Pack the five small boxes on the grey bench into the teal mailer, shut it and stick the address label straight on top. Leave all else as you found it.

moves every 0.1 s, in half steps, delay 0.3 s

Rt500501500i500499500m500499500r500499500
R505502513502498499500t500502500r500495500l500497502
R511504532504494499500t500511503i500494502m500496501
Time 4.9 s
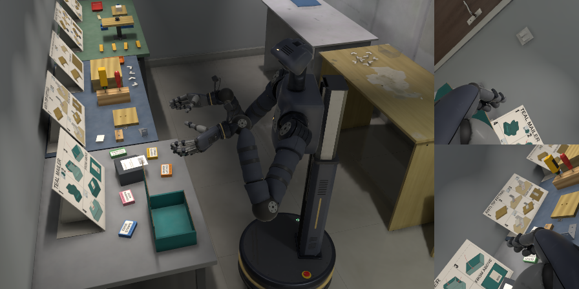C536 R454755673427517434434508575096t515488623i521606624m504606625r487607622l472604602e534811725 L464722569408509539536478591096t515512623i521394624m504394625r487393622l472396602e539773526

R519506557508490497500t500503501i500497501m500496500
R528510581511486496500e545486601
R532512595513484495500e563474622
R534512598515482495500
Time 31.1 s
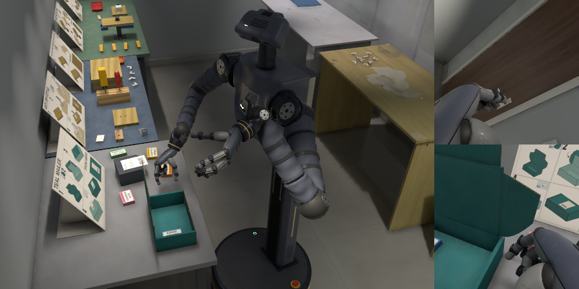C536 R440804606516586451405500468041t515508624i515585625m506544574r490540566l478539560e473748717 L482678486401509488486478597096t515512623i521394624m504394625r487393622l472396602e568730486

R405512512504496501500
R403514495503496501500
R403518482503496501500
R407518477504498501500
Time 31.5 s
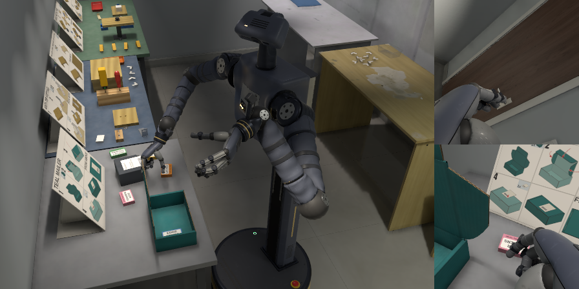C536 R421806616517588455407500464044t515506624i515588625m506544574r490540566l478539560e464739717 L482678486401509488486478597096t515512623i521394624m504394625r487393622l472396602e568730485

R415514474503498501500
R436512480503498501500
R458508487
R481504494501500502500
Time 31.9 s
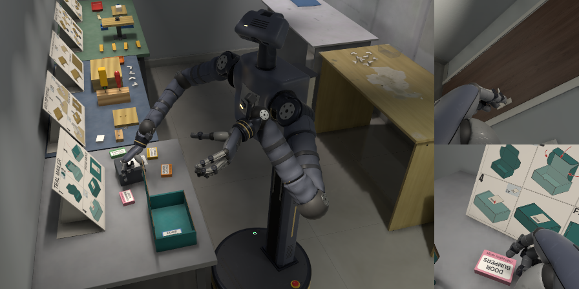C536 R398810612518589457408500461044t515506624i515588625m506544574r490540566l478539560e454740705 L482679486401509488486478597096t515512623i521394624m504394625r487393622l472396602e568730485

hold
R501500502
hold
R500502500
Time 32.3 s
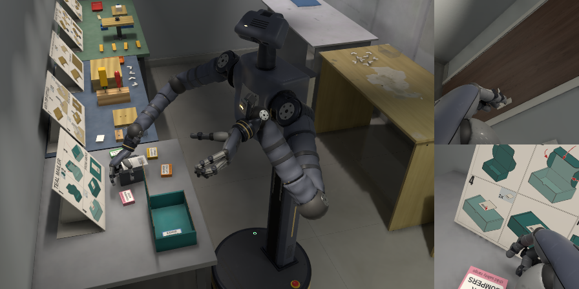C536 R392811610518589458408500461044t515506624i515588625m506544574r490540566l478539560e451741700 L482679486401509488486478597096t515512623i521394624m504394625r487393622l472396602e568730485

R502516495505500502500
R507530489510500503500
R509544484512500504500
R510552480513502506500e504528467
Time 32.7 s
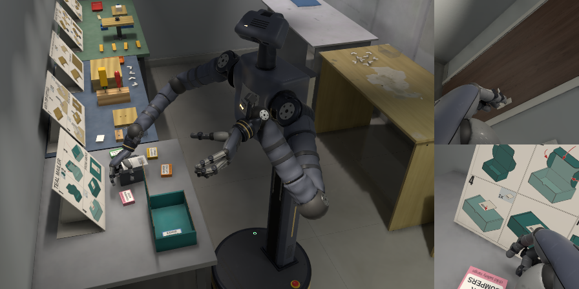C536 R392812610517590459408500461044t515506624i515588625m506544574r490540566l478539560e452742700 L482679486401509488486478597096t515512623i521394624m504394625r487393622l472396602e568730485

R509550482510502505500
R506542487508500504500
R506536492
R504528494
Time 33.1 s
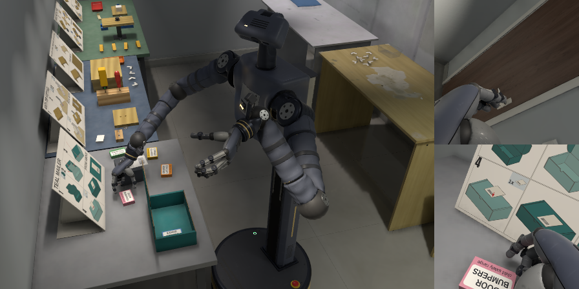C536 R394823606514593467408500461044t515506624i515588625m506544574r490540566l478539560e452747693 L482679486401509488486478597096t515512623i521394624m504394625r487393622l472396602e568730486

R501516497
R500504500
hold
Rt500504500i500496500
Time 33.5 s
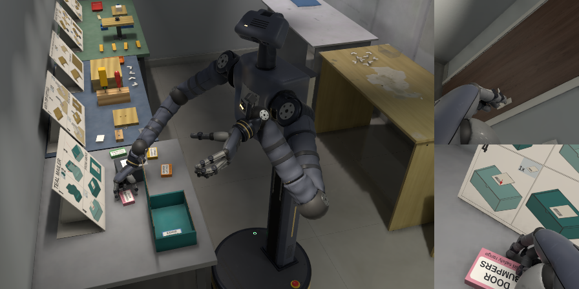C536 R395829605513594469408500461045t515506624i515588625m506544574r490540566l478539560e453750690 L482679486401509488486478597096t515512623i521394624m504394625r487393622l472396602e568730486

Rt500512500i500488500
Rt500512500
Rt500506500i500494500
Rt500503500i500496500m500500499
Rt500510499i501490499m500500497r500500497l501500498
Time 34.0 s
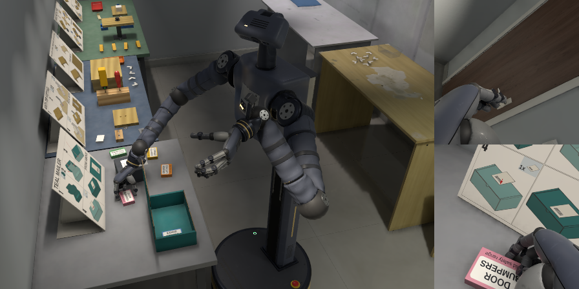C536 R395829605513594469408500461032t515514624i515579626m506544574r490540566l478539560e453750690 L482679486401509488486478597096t515512623i521394624m504394625r487393622l472396602e568730486

Rt501516497i502484497
Rm500500497r500500497l501500497
Rt501518497i502482497m500500497r500500497
Ri501482497m500500497r500500497l501500498
Rm500500497r500500497l500500498
Rm500500497r500500497l500500498
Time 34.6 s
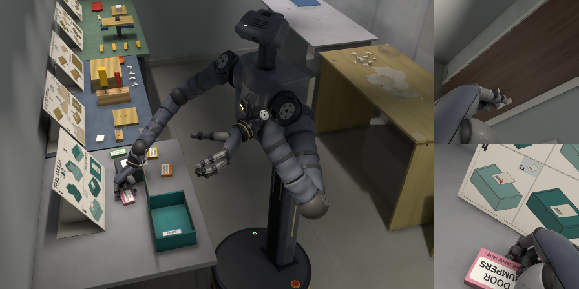C536 R395829605513594469408500461030t515516624i516577625m506544571r490540563l479540557e453750690 L482679486401509488486478597096t515512623i521394624m504394625r487393622l472396602e568730486

hold
Rm500500497r500501497l500501498
hold
hold
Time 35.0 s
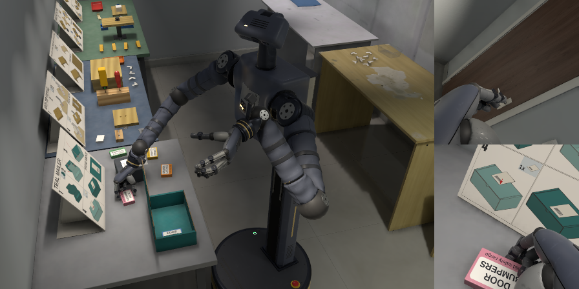C536 R395829605513594469408500461029t515516624i515577625m506544566r490540558l479540554e453750690 L482679486401509488486478597096t515512623i521394624m504394625r487393622l472396602e568730486

R502500499m500501498r499501499l500501498
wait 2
Rr500502499
hold
R500490500
R500470500
R511448507
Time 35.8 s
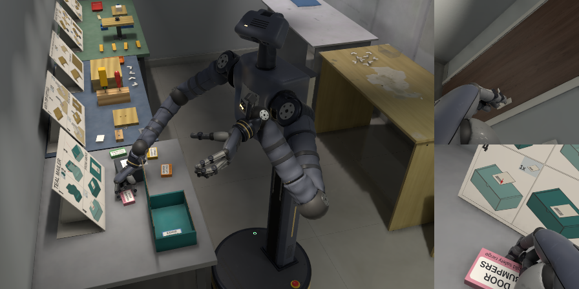C536 R395829605513594469408500461030t515516624i515577625m506545563r490543556l478541551e453751690 L482679486401509488486478597096t515512623i521394624m504394625r487393622l472396602e568730486

R529430516500502500500
R549428526
R567438536497504499500
R579450540
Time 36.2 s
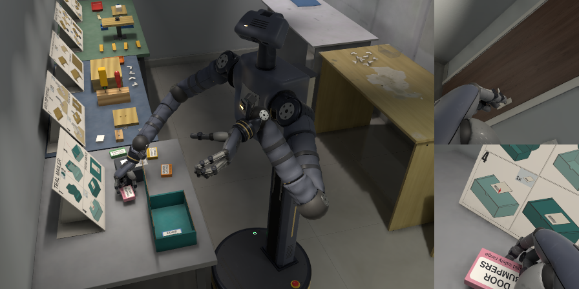C536 R398819606513594469408500462030t515516624i515577625m506545563r490543556l478541551e454747696 L482679486401509488486478597096t515512623i521394624m504394625r487393622l472396602e568730486

R581454540497504499500
R584456528497504499500e528468556
R589460507497506497500
R587472477497506497500
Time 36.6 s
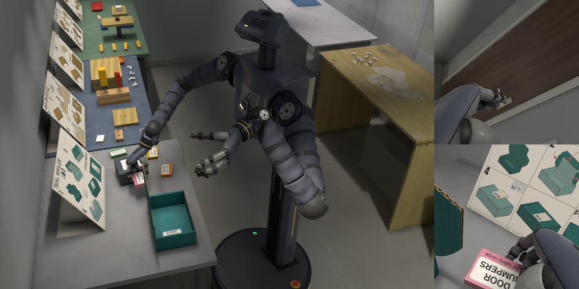C536 R414806614512594467406499465030t515516624i515577625m506545563r490543556l478541551e461742712 L482679486401509488486478597096t515512623i521394624m504394625r487393622l472396602e568730486

R576486444497506497500
R562498422497506499500
R547506410497506499500e502574425
R538514407e500570413
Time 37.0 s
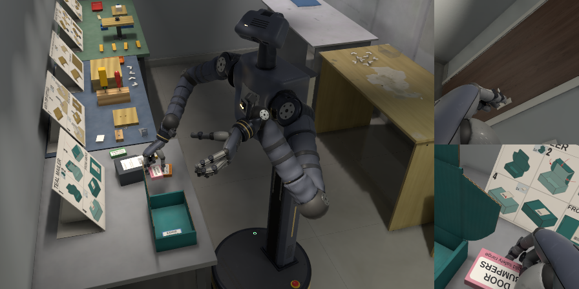C536 R434800608511593464405499470030t515516624i515577625m506545563r490543556l478541551e465744714 L483678486401509488486478597096t515512623i521394624m504394625r487393622l472396602e568730486

R530518403499504498500e504564406
R526518404497504499500e507556404
R523516407498504501500e511546408
R520516421498504501500e511536420
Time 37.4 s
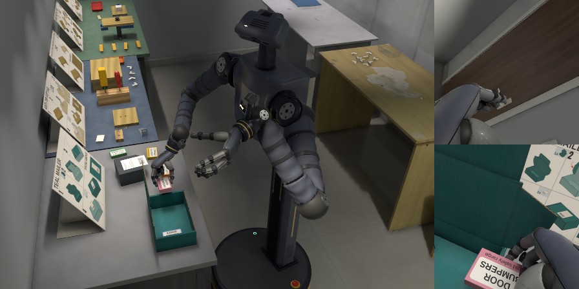C536 R441802589511592463404500473030t515516624i515577625m506545563r490543556l478541551e466759696 L482679486401509488486478597096t515512623i521394624m504394625r487393622l472396602e568730485

R512512443
R506506468
R502502489
hold
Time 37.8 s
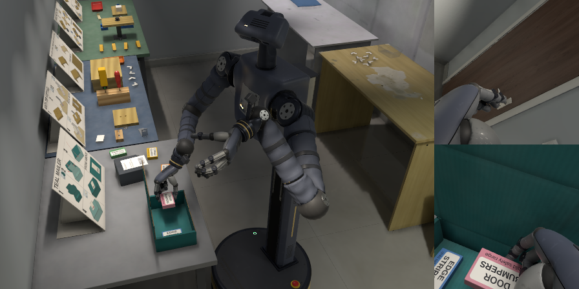C536 R445806572510592461403500475030t515516624i515577625m506545563r490543556l478541551e468767679 L482679485401509488486478597096t515512623i521394624m504394625r487393622l472396602e568730486

hold
hold
R501516497502502499500
R502536493504502501500
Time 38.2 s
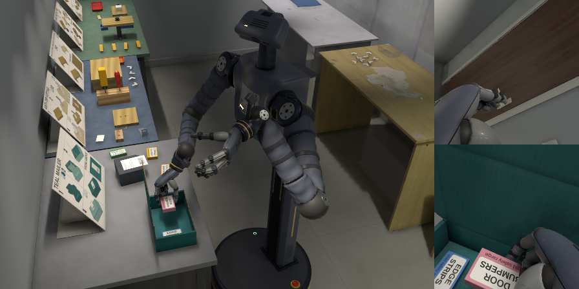C536 R445806571510592461403500475030t515516624i515577625m506545563r490543556l478541551e468768677 L482679486401509488486478597096t515512623i521394624m504394625r487393622l472396602e568730486

R503554490505500502500
R502566489507498502500
R503564490e510508480
R502552493504500501500e507506483
